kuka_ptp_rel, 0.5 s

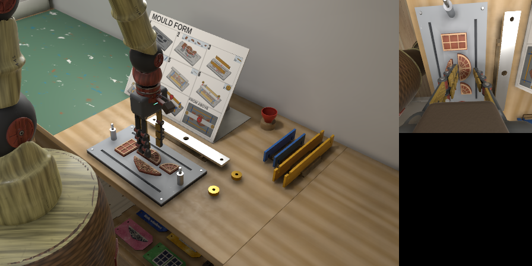R joints -52 9 44 108 1 20 -80, 286 336 55, -1 0 -100, 76 65 0, 42. Torso joints 255. Base. Camera 319 -649 834, 8 79 -60, 100 -10 1

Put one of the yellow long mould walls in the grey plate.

PTP_REL {A1 9.54, A2 0.99, A3 -5.60, A4 -5.38, A5 -0.87, A6 10.14, A7 11.45}
GRIP(19.9)
